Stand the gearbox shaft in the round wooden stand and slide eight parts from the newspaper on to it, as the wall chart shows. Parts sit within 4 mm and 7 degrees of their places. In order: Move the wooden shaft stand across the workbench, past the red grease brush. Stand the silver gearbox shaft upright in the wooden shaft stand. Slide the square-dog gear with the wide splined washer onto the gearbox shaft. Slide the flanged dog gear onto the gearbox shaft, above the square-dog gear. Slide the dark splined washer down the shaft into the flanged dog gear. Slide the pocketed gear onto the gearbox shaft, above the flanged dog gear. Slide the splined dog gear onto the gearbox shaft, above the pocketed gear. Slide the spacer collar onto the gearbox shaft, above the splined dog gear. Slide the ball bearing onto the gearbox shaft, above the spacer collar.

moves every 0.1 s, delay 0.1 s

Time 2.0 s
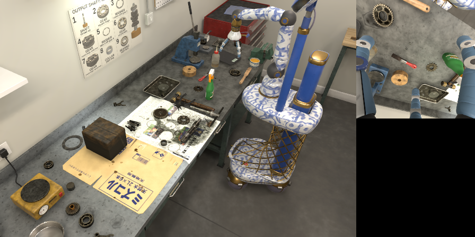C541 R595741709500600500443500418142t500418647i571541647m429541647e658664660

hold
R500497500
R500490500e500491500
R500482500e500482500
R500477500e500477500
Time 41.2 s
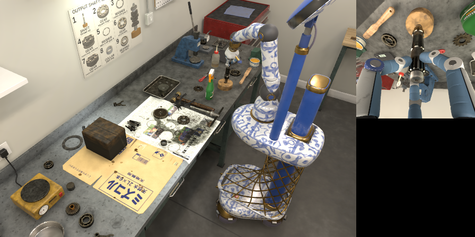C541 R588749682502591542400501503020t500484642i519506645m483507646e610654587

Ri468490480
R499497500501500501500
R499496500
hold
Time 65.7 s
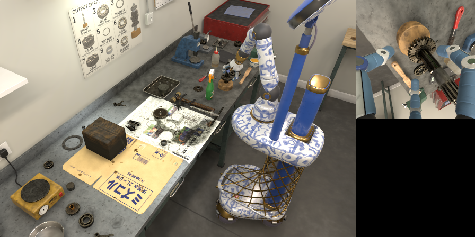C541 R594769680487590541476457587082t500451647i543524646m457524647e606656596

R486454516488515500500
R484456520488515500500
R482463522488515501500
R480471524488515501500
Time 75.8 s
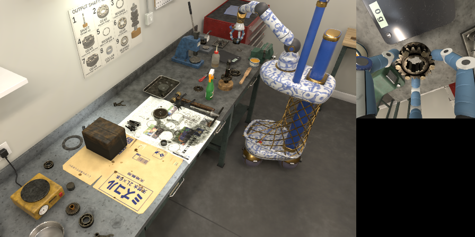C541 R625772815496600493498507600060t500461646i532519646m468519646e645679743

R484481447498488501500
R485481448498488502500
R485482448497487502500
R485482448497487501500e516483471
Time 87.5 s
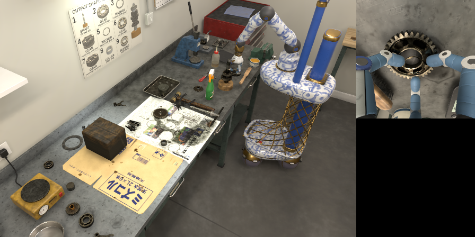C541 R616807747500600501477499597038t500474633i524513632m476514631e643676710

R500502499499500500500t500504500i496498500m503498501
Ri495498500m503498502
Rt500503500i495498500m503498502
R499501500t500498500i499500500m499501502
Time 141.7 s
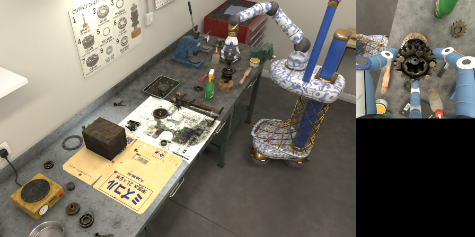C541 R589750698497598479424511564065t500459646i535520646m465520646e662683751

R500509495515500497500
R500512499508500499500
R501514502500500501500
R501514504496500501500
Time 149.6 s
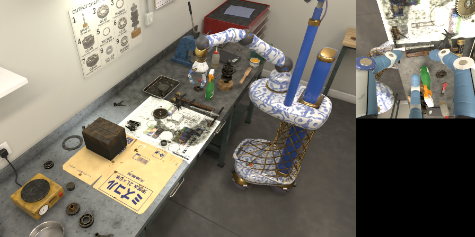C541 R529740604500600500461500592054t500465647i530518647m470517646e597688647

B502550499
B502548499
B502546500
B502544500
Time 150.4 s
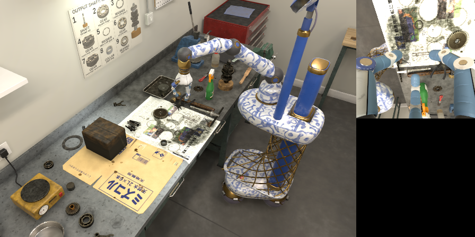C541 R504740572500600500461500592054t500465647i530518647m470517646e571688614

B501530500
B501527500
B501523500
B501519500
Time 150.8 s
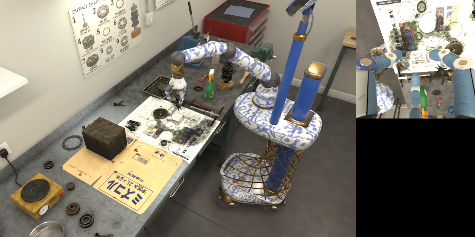C541 R496740562500600500461500592054t500465647i530518647m470517646e564688604

B501516500
B501512500
B500508500
hold
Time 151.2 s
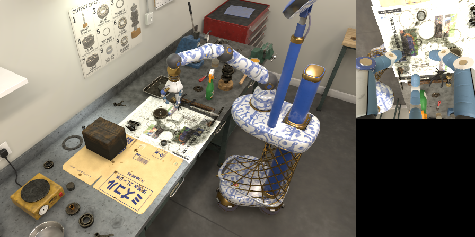C541 R493740558500600500461500592054t500465647i530518647m470517646e561688601

hold
hold
hold
hold
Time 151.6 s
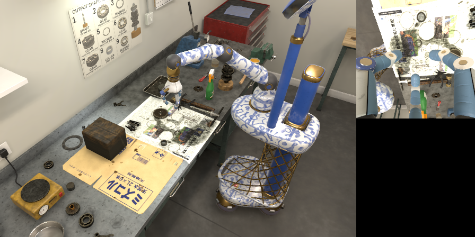C541 R492740557500600500461500592054t500465647i530518647m470517646e561688600

hold
R494511497
R488524493
R486538491
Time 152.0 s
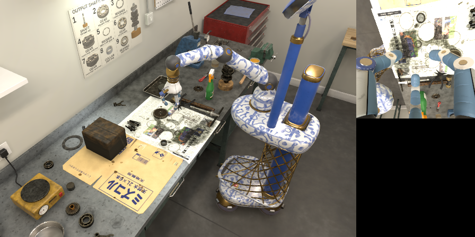C541 R490745556500600500461500592054t500465647i530518647m470517646e559691598

R488546491500499500500
R489550493
R488551493
R488551493
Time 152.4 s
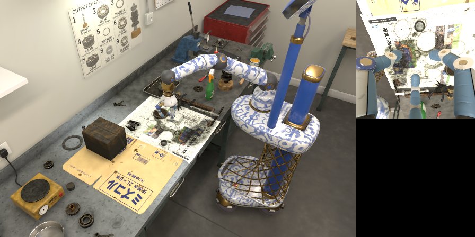C541 R485765553501600501460500592054t500465647i530518647m470517646e553702596

R488551492500499501500
R488551493
R488549492
R490541494
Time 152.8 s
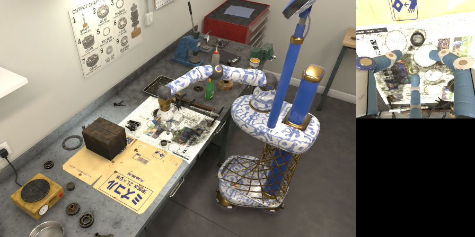C541 R481784550501600501459500591054t500465647i530518647m470517646e550712592

R493530495499499500500
R496516498
R499505500500500501500
hold
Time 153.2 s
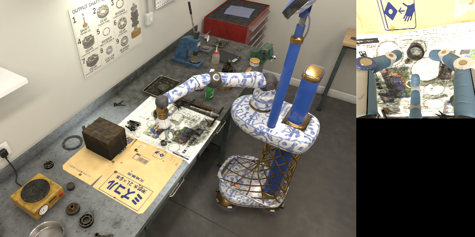C541 R478795548501600500458500591054t500465647i530518647m470517646e548722588

hold
R500511499
R500522499t500503500i497498500m502499500
R500525499t500505500i495497500m504498500
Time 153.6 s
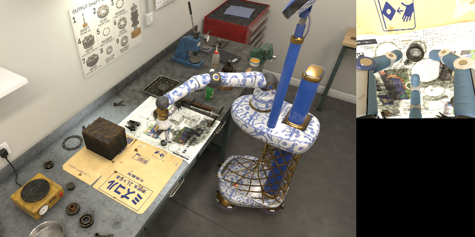C541 R478798548500600500459500591054t500465647i530518647m470517646e548723588

R500521500t500505500
R500512500t500501500i498499500m501500500
R500505500t500505499i494496498m506497499
Rt500501500i499499500m501499500
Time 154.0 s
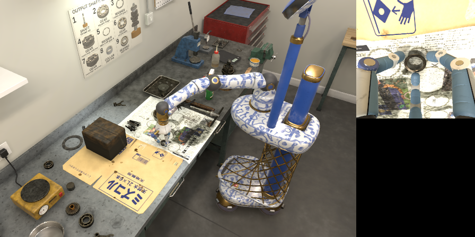C541 R478805548500600500459500591045t500470647i526515647m473515646e548727587

Rt500503499i497498499m503499499
Rt500507498i492495497m507496497
Rt500512496i486492494m513492495
Rt500512495i485491493m515491494
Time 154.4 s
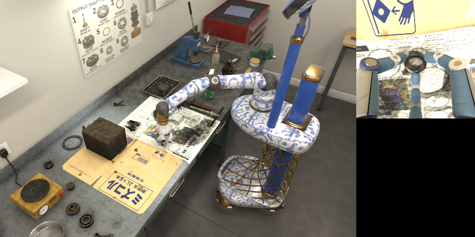C541 R478806548500600500459500591036t500474646i522513646m477513645e548727587

Rt500511496
hold
Rm513492494
Ri486492494
hold
R500497500
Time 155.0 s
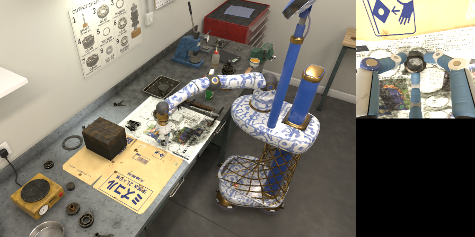C541 R478806548500600500459500591035t500474646i521512645m478513645e548727587

R500485501
R502470502500501500500
R508461509500504500500
R515459516500508501500e506454530
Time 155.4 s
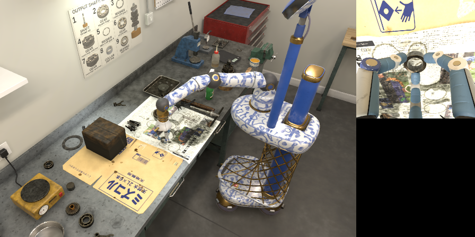C541 R479798549500600500460500592035t500474646i521512645m478513645e548724589

R522463527501512501500e512447538
R529469534501515501500
R532473538501517501500
R533474539501518501500
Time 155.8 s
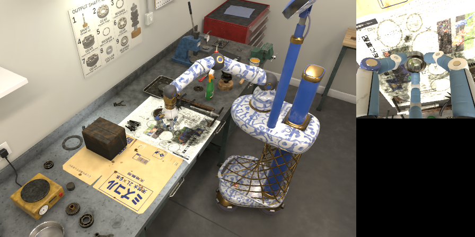C541 R490782562497600502480498598035t500474646i521512645m478513645e555698608

R533475539501518500500
R533475539501518500500
R532474539501518501500
R533474538501518501500
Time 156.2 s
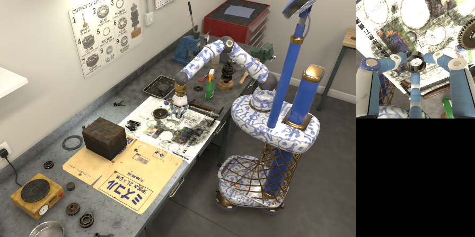C541 R502773577495600504503496600035t500474646i521512645m478513645e565684618

R533475538502518500500
R532475539502518500500
R532476540501519501500e546469503
R533477540501519501500e548470498
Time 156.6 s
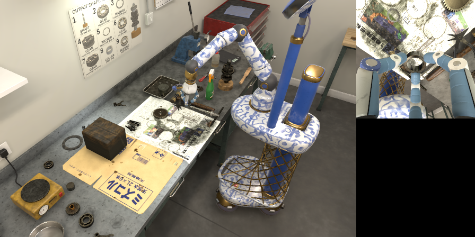C541 R515762593494600507529495596035t500474646i521512645m478513645e582670624

R533479540501518501500
R533480541501518501500
R534483542501518501500
R533485540501518502500
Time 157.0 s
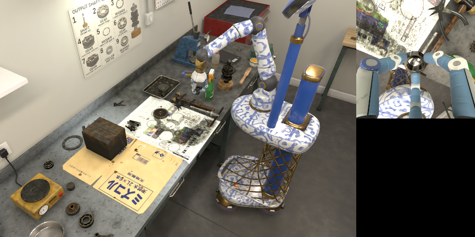C541 R532753612494599510556495583035t500474646i521512645m478513645e608656620

R527489533501515502500
R521492526501511501500e522494484
R517494522501509500500e517497496
R517494522501509500500e516498501
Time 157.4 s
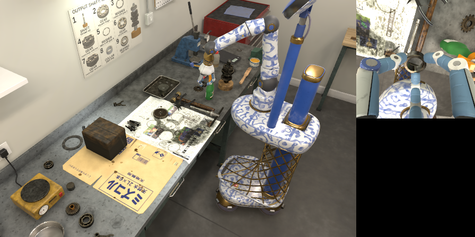C541 R540749622493599512568496573035t500474646i521512645m478513645e618653612

R518495521501509501500e517499503
R518496522500509501500
R518496522500509501500
R519495523500510502500e524505532
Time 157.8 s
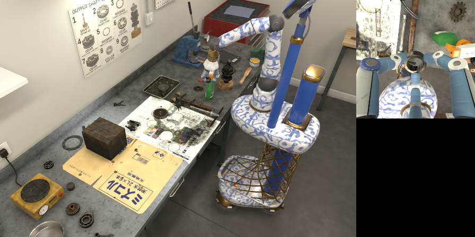C541 R548748631493599513577497563035t500474646i521512645m478513645e625652614

R525496530500513502500e532510541
R531496538501516503500e539514540
R535497543501517503500e541514526
R536498543501517503500e539511512
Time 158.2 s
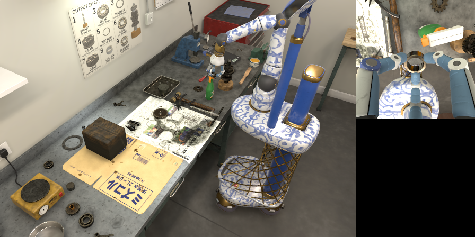C541 R561746647491598516590501544035t500474646i521512645m478513645e643658632

R536500543501518503500e535509503
R536500544501518503500e532508499
R536500544500518503500e529507497
R536500544500518503500e525506495
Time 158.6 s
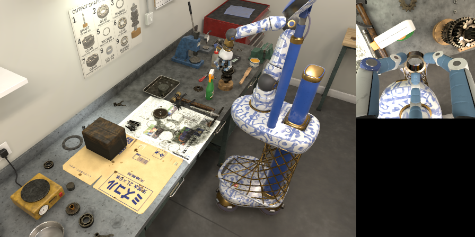C541 R576746665490598518598506520035t500474646i521512645m478513645e657662633

R536500544501518503500e521506493
R535499542501517503500e518505493
R529499535501514502500
R522500527501511502500
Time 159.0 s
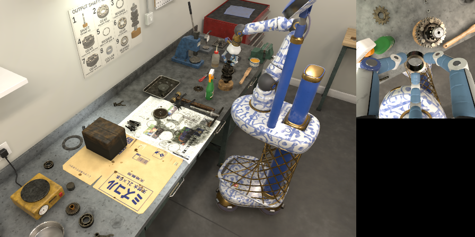C541 R590746681490597521599511496035t500474646i521512645m478513645e666664631

R513500516501507501500
R506500507
hold
hold
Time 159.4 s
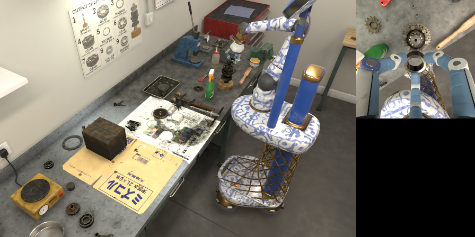C541 R594746686490597522599512490035t500474646i521512645m478513645e667665631

hold
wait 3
R499500500
hold
hold
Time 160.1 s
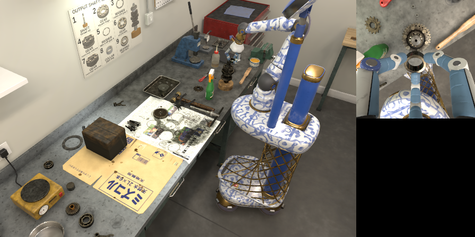C541 R594746686490597522599512490035t500474646i521512645m478513645e667665631

hold
R496497510
R493495519
R492496522
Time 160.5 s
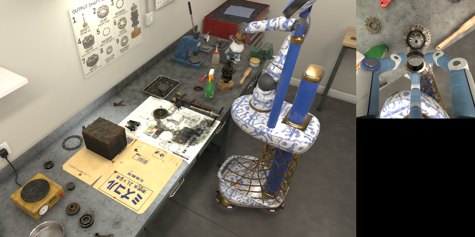C541 R593745688490597522599512490035t500474646i521512645m478513645e665665633

R494500517
R497507508
R500514501
R500515500
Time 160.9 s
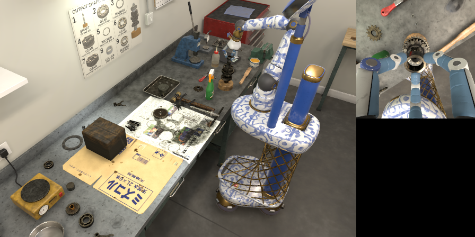C541 R591747694491597522599512490035t500474646i521512645m478513645e662665637

R499513502499500500500
R498510504494500498500
R498508504489500495500
R498508504486500493500
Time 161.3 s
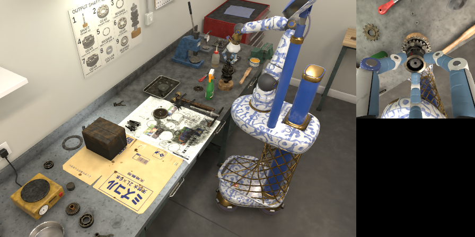C541 R590752695493598516599509490035t500474646i521512645m478513645e660668644

R499510503486500493500
R499513502491500496500
R500515500
R500512499
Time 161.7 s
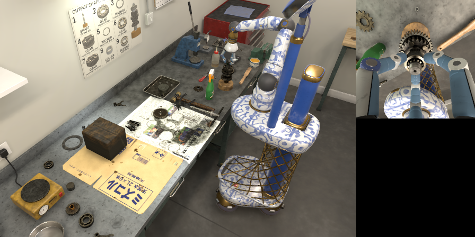C541 R590757696500600500599500489035t500474646i521512645m478513645e656672652

R500508500500500500500
hold
R500500500
hold
